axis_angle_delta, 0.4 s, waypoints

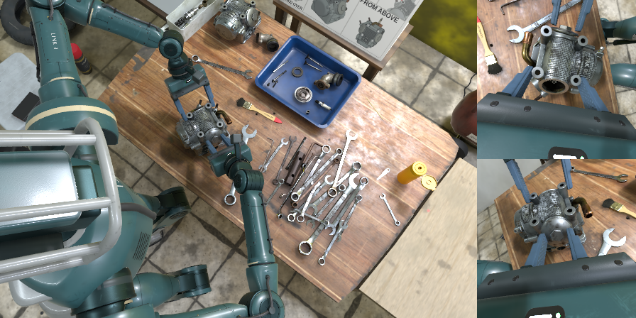R 356 200 89, -20 82 -54, 98 19 -6, 37. L 331 311 100, 12 -55 -83, -97 -23 1, 82. Base. Camera 290 -184 1098, 11 30 -95, 96 -29 2

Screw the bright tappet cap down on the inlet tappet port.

right position: 0.1 -0.1 0.1; rotation: 0.20 -0.82 0.55 54.4; gripper: 3.7
left position: 0.0 0.0 0.0; rotation: 0.80 0.60 0.06 0.1; gripper: 7.0
base: 0.0 0.0 0.0
